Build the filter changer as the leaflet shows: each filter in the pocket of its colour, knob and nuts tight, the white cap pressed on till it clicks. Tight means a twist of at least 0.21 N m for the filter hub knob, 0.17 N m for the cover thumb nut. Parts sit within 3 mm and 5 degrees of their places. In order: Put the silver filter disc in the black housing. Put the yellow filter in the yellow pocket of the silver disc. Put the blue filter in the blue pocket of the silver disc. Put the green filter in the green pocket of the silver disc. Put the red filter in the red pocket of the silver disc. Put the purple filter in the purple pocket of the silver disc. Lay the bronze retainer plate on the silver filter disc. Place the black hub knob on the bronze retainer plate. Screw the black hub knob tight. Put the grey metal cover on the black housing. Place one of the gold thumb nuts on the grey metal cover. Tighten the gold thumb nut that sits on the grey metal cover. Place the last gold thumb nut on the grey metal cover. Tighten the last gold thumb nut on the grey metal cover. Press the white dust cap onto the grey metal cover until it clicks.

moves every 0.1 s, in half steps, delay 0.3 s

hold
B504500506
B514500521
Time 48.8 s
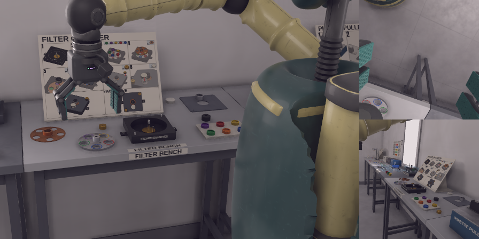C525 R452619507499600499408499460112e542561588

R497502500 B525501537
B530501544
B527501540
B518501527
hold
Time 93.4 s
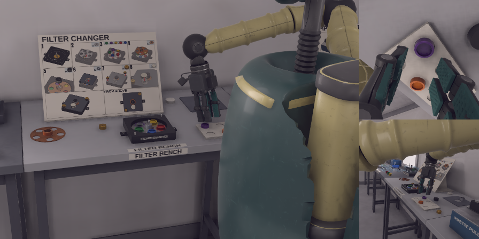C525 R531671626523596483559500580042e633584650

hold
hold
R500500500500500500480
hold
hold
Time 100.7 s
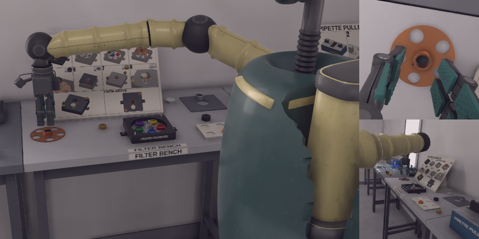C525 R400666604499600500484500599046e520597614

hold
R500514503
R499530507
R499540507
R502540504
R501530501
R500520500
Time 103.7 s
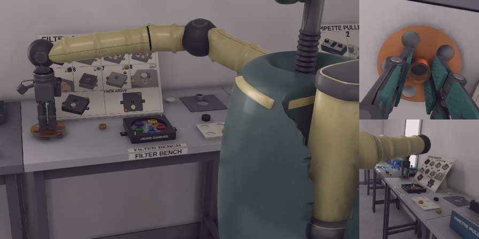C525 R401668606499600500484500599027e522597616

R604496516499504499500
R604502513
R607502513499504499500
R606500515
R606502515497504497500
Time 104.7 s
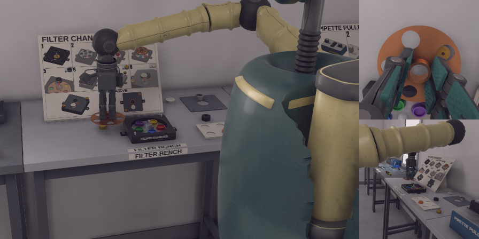C525 R453663613499600501491499600027e571583644

R577500510500504497500e572502516
R557502506
R538502505
R521500503
hold
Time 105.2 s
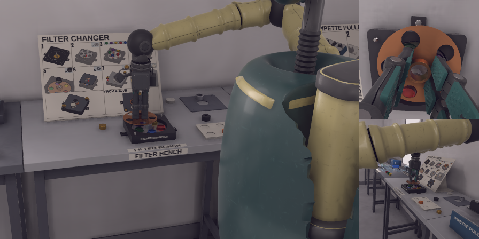C525 R477664616499600501494499600027e592583649

hold
hold
R499502499
R497506500
R497510500
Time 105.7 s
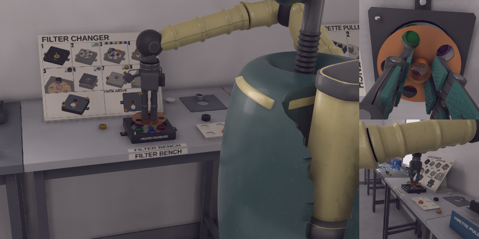C525 R481664617500600500494500600027e595582649

R499510499
R500508497
R499506499
R499508499
R499508499
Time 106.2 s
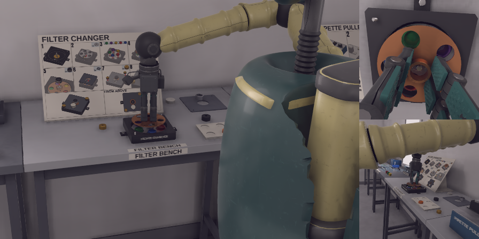C525 R481666617500600500494500600027e594584650

R500508500
R500508500
R500508500
R499508499
R500510500
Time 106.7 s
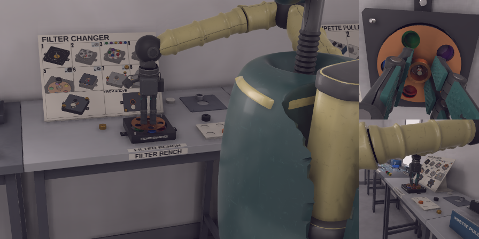C525 R480669617500600500494500600027e593585650

R500498500
hold
hold
hold
hold
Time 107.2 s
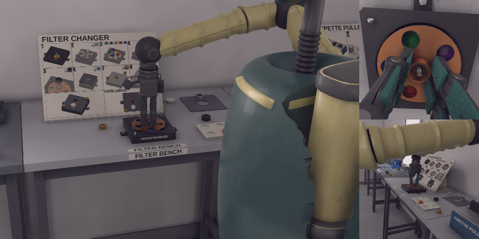C525 R480669617500600500494500600027e593585650

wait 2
R501498499
R503498500
R503500500
R500504500
R500508500
R500508500
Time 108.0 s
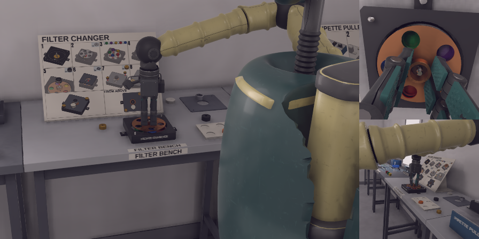C525 R481669617500600500494500600027e594585650

R500506500
R500506500
hold
hold
R500504500500500500515
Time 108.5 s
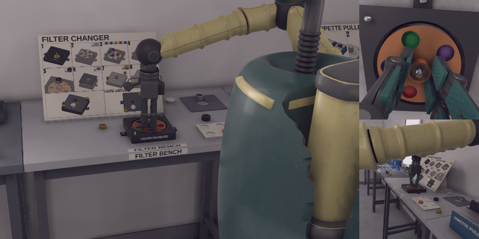C525 R481671617499600500494500600027e594586650

R500502500501500501506
hold
R501496499
R501482499
R506468503500496500513
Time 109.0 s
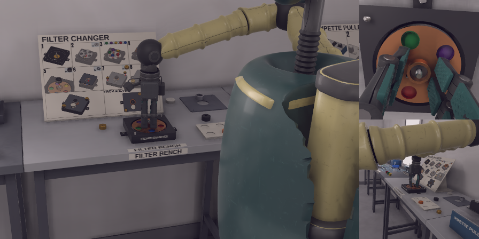C525 R481671617499600501494499600033e594586650

R525464514499476499500
R548470527499452499500
R566484538500438500500
R576494544500430500500e587524511
R579500547500428497500e588530510
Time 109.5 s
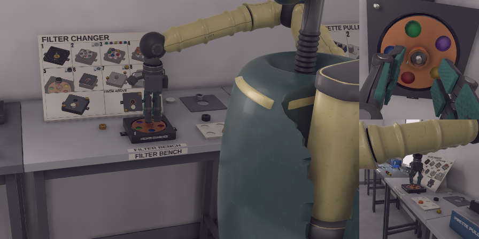C525 R488664621499600500470499595046e601584651

R579502547500428497500
R579500544500428500500
R579498544500426500500
R580498546500426497500
R577500546500428497500
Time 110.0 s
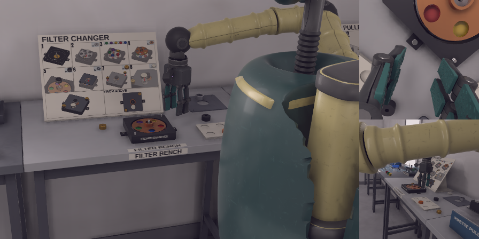C525 R510664634498600500417498555046e626590652

R569502541500438500500e573522488
R558504534500450500500e563526490
R541512523501472499500
R523516513
R509512505
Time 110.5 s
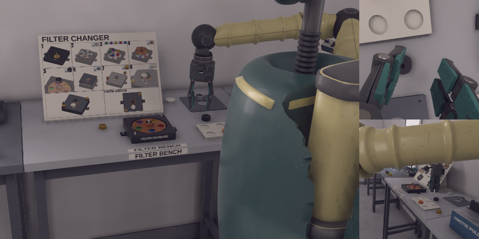C525 R527664644498600500400498504046e648596650

R503502503500500500500
hold
hold
hold
hold
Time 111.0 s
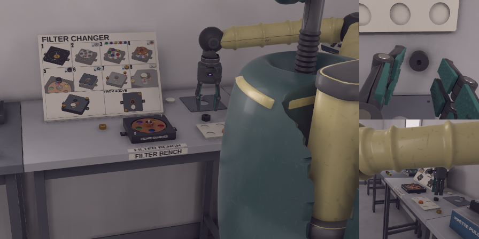C525 R531667647499600500400499500046e651598649

R499500499
R497500497
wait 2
R500498500
hold
R499508501
R499522501
R500534503
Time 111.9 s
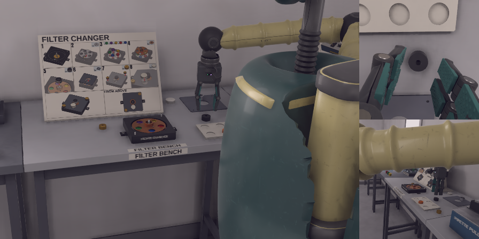C525 R530666646499600500400499500046e651597649

R500540503
R500536500
R499526499
R500514500
R500506500
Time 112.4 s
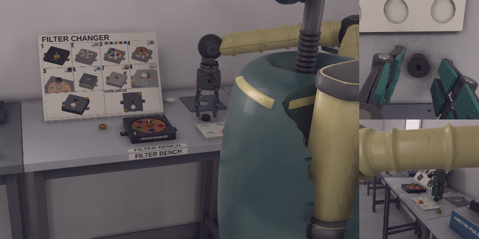C525 R530675647499600500400499501046e650600650

hold
R499500499500500500476
hold
hold
hold
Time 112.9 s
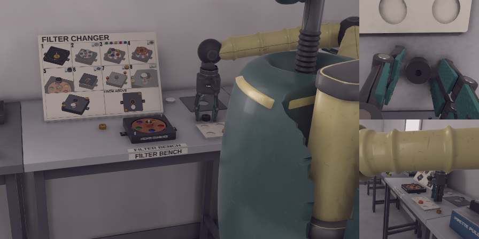C525 R530677647499600500400499500043e650601650

hold
R501498499500500500492
hold
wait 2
R497484500
R497468500500498500500
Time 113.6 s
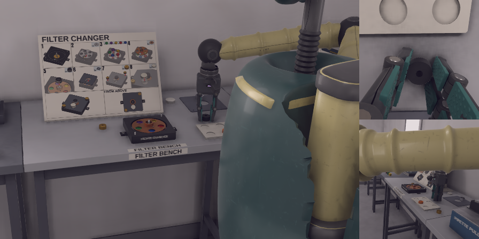C525 R530677647499600500400499500029e650601650

R493448496500488500500
R481440488500476500500e486482501
R455452473500456497500
R430470458500438497500
R415488450500430500500
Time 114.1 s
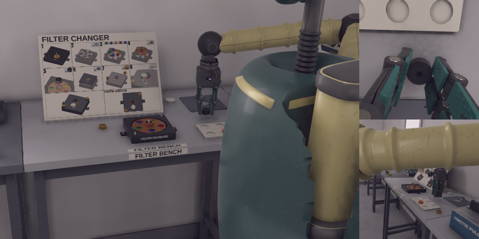C525 R528667646498600500400498491029e649597650

R412496448500428500500
R412502445500426500500e402504513
R412504445499426501500
R412504448499428501500
R417502449501432501500
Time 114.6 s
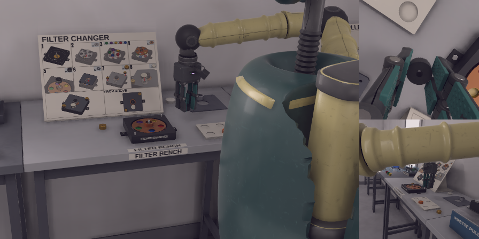C525 R504664631500600500431500428029e625594654

R426502454501438501500
R437502462499448501500
R452500473499460501500e450512498
R466500480499472501500
R484500488501486501500
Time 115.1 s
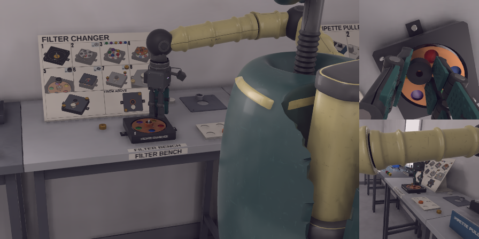C525 R486664620500600500478500402029e601595654

R496500496501496501500
hold
R500500500
hold
hold
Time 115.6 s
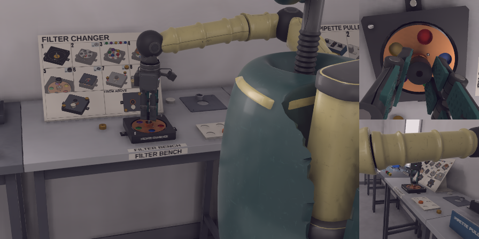C525 R481664617499600500491500400029e596596653

R499502499
R497506500
R497508500
R499508499
R499508499
R499508499
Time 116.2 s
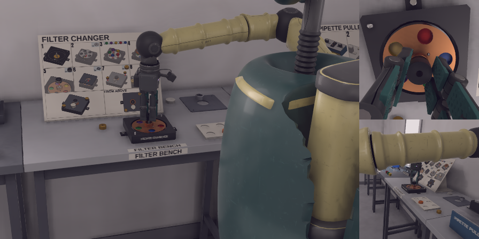C525 R481666617499600500491500400029e596597653

R499506499
R499500499
hold
hold
hold
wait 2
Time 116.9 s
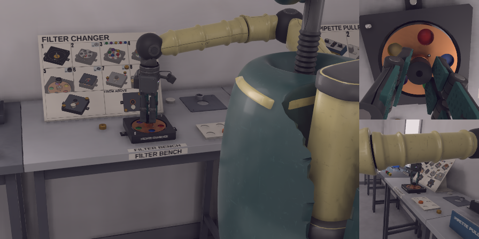C525 R481667617499600500491500400029e596597653

R499500499500516500500
R499502499500536500500
R499502499500564500500
R499502499500588500500
R497502497500600500500e497488497
R497502497500604500500
R497500497500604500500
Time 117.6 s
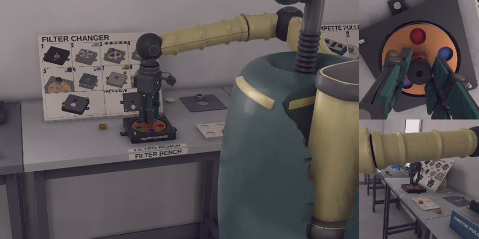C525 R481667617499600500440500420029e595595653

R497500497500602500500
R497500497500602500500e498484496
R497500497500604500500
R497500497500604500500
R497500497500604500500
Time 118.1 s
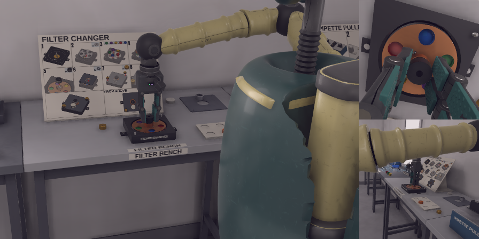C525 R481667617499600500400499503029e595590652

R497500497501604501500e495480493
R497500497501604501500
R497500497500602500500
R497500497500604500500
R496500499501604501500
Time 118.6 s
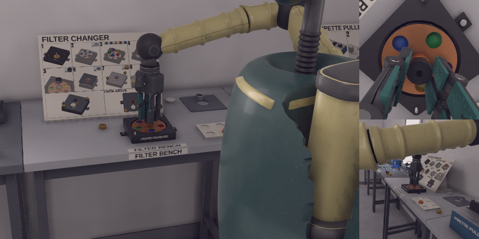C525 R481667617499600500439500579029e595584650

R496500499501604501500e497476492
R496500499501602501500
R496500499501604501500
R496500499501606501500
R496500499501604501500
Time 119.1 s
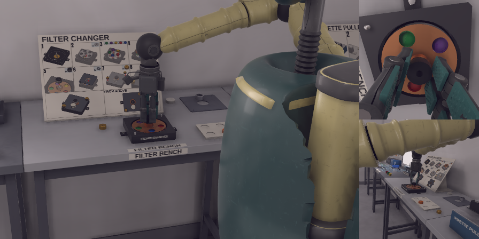C525 R481667617500600500530500596029e593577647

R497500500501604501500
R497500500500606500500e491468483
R497500500501608499500
R497500500503608500500
R499500499501602499500e488464481
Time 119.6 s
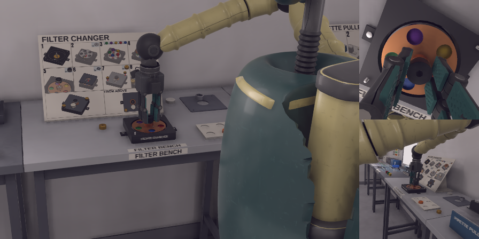C525 R481667617499600499596501528029e592568643

R499500499500564500500
hold
R499498499500504500500
hold
hold
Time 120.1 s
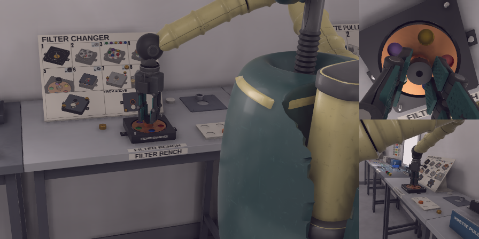C525 R481667617499600500592501461029e589561640

R499500499500492500514
R499500499500478500510
R499500499500444500500
R500500500500412500500
R501500501500398500500
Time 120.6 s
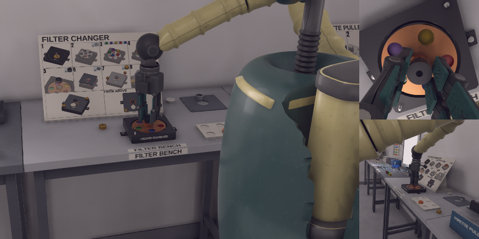C525 R481667617499600500595501468042e589562640

R500500500500396500500
R499500499500396500500e509540519
R500500500500394500500
R500502500500394500500
R499500499500394500500
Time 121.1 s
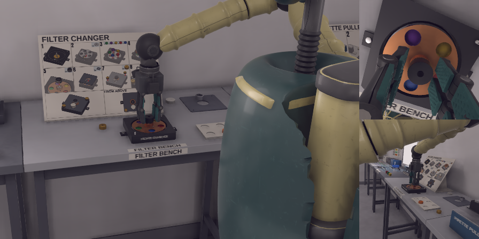C525 R481667617499600500577501563039e592571645

R500500500500394500500
R500500500500396500500e505534513
R500500500500394500500
R499500499500394500500
R499500499500396500500
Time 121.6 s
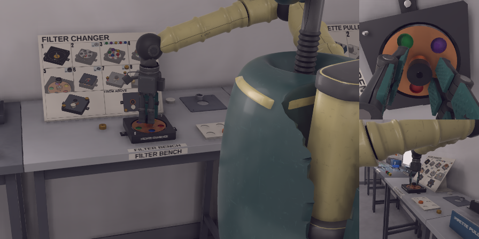C525 R481667617499600500499500600039e594579648

R500500500501398499500
R500500500500400500500e503528508
R500500500500400500500
R500502500500400500500
R499500499500400500500
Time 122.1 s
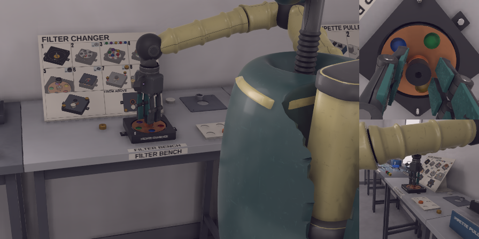C525 R481667617499600500411499546039e595586651

R500500500501400499500e500522506
R500500500501398499500
R500500500500400500487
R500500497500432500500
R500500497500480500500
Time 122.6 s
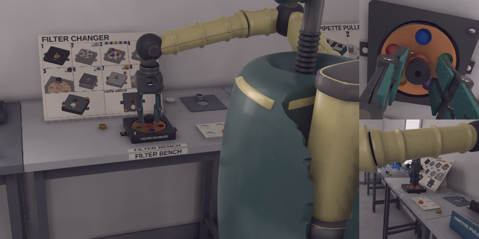C525 R481667617499600500407499463039e595592652

R497500497500532500500
R497500497500574500500e497490497
R497500497500594500500
R497500497500602500500
R497500497500602500500
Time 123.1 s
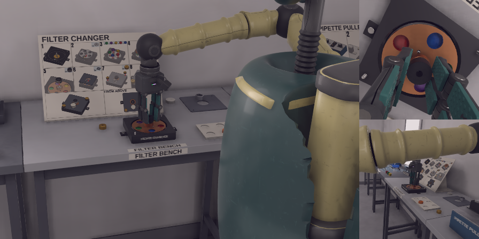C525 R481667617499600501405499469029e595592652

R497500497499602501500e498486496
R497500497499604501500
R497500497500604500500
R497500497501604501500
R497500497501604501500e495480493
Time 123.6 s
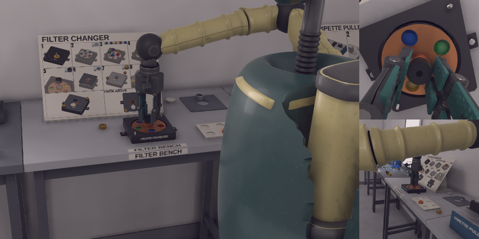C525 R481667617500600500419500559029e595587651

R497500497500606503500
R496500499500608503500
R496500499500608500500
R496500499500608500500
R496500499501608501500
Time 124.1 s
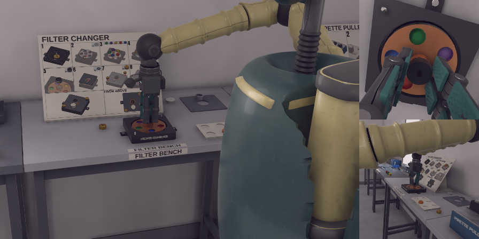C525 R481667617499600500503500600029e594580649

R497500500501608501500e497472489
R497500500501608501500
R497500500500606500500
R497500500500608500500
R499500499501610501500
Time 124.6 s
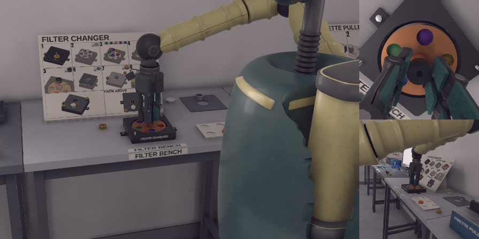C525 R481667617499600500580501560029e592572645

R499500499503608500500e489462479
R499498499501596499500
R499498499500554500500
hold
hold
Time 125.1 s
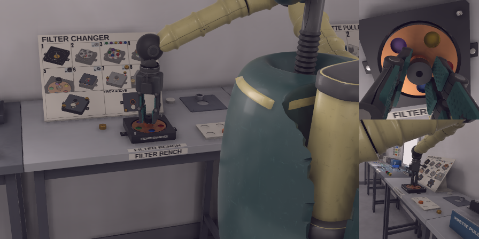C525 R481667617499600500593501463029e590563640

R499500499500492500514
R499500499500478500509
R499500499500446500500
R500500500500412500500
R500500500500396500500
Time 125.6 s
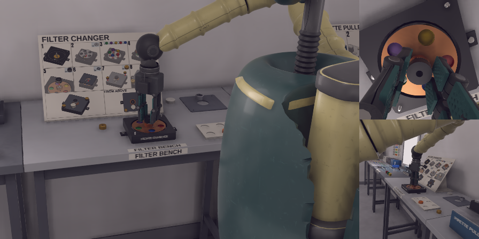C525 R481667617499600500595501468044e590563640

R500500500500396500500
R500500500500396500500e509540519
R500500500500396500500
R500500500500394500500
R499500499500392500500
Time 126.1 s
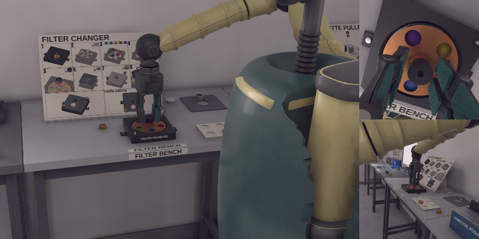C525 R481667617499600500583501555039e592572645

R500500500500394500500
R500502500499396499500e505534513
R500500500500394500500
R499500499500396500500
R499498499500396500500
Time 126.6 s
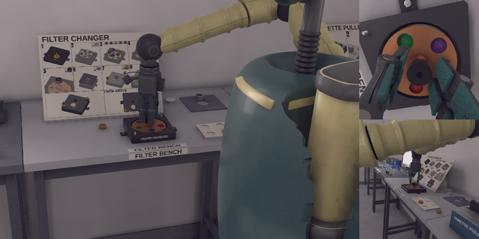C525 R481667617499600500498500600038e594580649

R500502500500398500500e500528508
R500502500500400500500
R500500500500400500500
R499498499500398500500
R500498500500398500500e500524506
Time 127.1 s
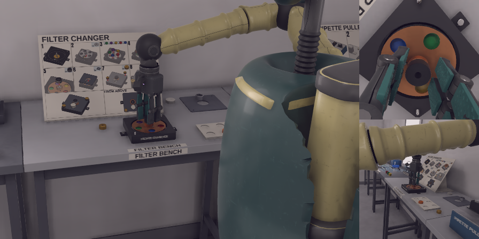C525 R481667617499600500412499547038e595587651

R500500500501400499500
R500502500500400500500
R499500499500400500488
R501500499500432500500
R500500497500480500500
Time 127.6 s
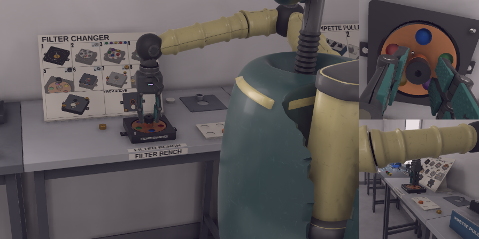C525 R481667617499600500407499463039e595592652

R497500497500532500500e497502500
R497500497500574500500
R499500499500596500500
R499500499500602500500
R499500499500604500500e497482494
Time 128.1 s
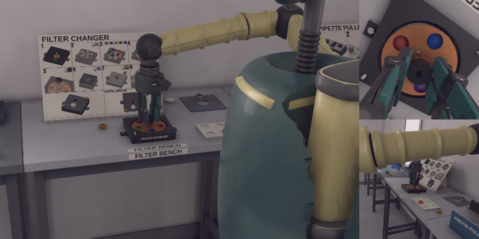C525 R481667617499600500405499468029e595593652

R497500497501602501500
R497500497501602501500
R497500497500602500500
R499500499500602500500e497482494
R499500499500604500500
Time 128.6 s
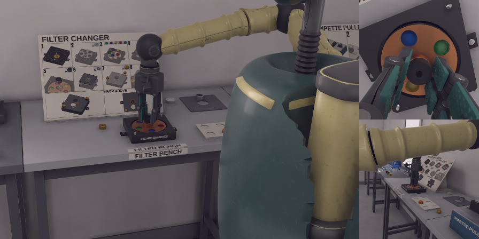C525 R481667617499600500414499551029e595587651

R499500499500606500500
R497500497501608501500
R497500497501608501500e497476492
R497500497500606500500
R499500499500608500500
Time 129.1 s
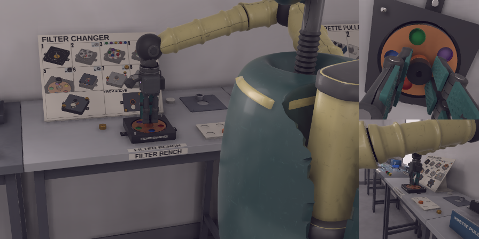C525 R481667617500600500494500600029e594580649

R499500499501608501500
R499500499501606501500
R499500499500606500500
R499500499500606500500e492470485
R499500499501606501500
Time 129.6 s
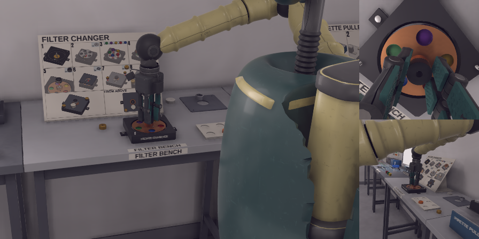C525 R481667617499600500581500559029e592572645

R499500499501606501500
R499500499500592500500
R499498499500552500500
R499498499500516500500
hold
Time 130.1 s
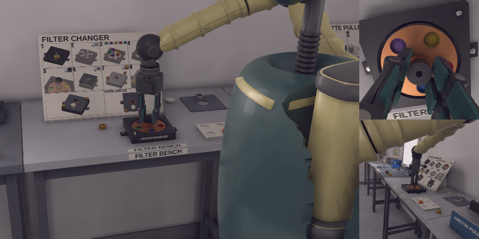C525 R481667617499600500595501467029e590563641

hold
R499500499500492500510
R499500499500478500500
R499500499500444500500e509526517
R500500500500410500500
